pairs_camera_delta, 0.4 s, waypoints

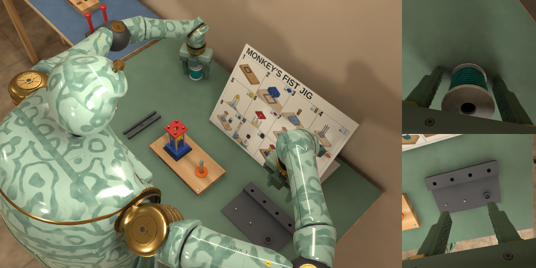R 206 145 1066, -2 56 83, 67 62 -41, 52. L -18 -228 1544, -1 57 82, 95 25 -16, 71. Base. Camera 1158, 1 -56 -83

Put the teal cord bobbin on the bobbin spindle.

R: position x=+0 y=+0 z=+0 | L: position x=+0 y=+1 z=+0 rotation rx=+0.0 ry=-0.1 rz=+0.1 grip=-31 | base forward=+0 left=+0 turn_left=+0.0
